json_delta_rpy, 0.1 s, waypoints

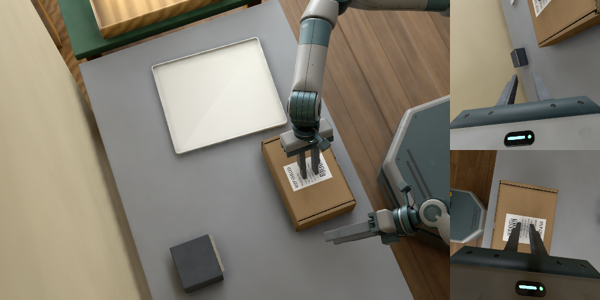R 678 2 96, 2 34 -94, 100 2 2, 23. L 706 211 192, 84 -20 -50, -49 11 -86, 40. Base. Camera 1026 498 1850, -8 -34 -94, -94 34 -4

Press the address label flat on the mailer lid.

{"right": {"position": {"x": 0.0, "y": -0.1, "z": -1.9}, "rotation": {"roll": 0.0, "pitch": -0.4, "yaw": 0.3}, "grip": 0.36}, "left": {"position": {"x": 0.0, "y": 0.1, "z": 0.0}, "rotation": {"roll": 0.0, "pitch": -0.3, "yaw": 0.2}}, "base": {"forward": 0.6, "left": -0.1, "turn_left": 0.0}}
